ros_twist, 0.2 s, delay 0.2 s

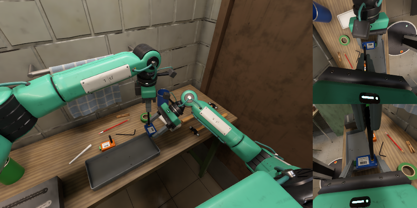R 512 -184 86, -1 85 -53, 100 1 -1, 69. L 534 -181 196, 0 1 -100, -96 29 0, 6. Base. Head -24 41. Camera 132 -37 589, 69 -31 -66, -41 -91 0

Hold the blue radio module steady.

right_twist: {linear: {x: 0.000, y: 0.000, z: 0.000}, angular: {x: 0.00, y: 0.00, z: 0.00}}
right_gripper: {position: 0.060}
left_twist: {linear: {x: 0.000, y: 0.000, z: 0.000}, angular: {x: 0.00, y: 0.00, z: 0.00}}
left_gripper: {position: 0.000}
cmd_vel: {linear: {x: 0.000, y: 0.000}, angular: {z: 0.00}}
head: {pan: 0.00, tilt: 0.00}
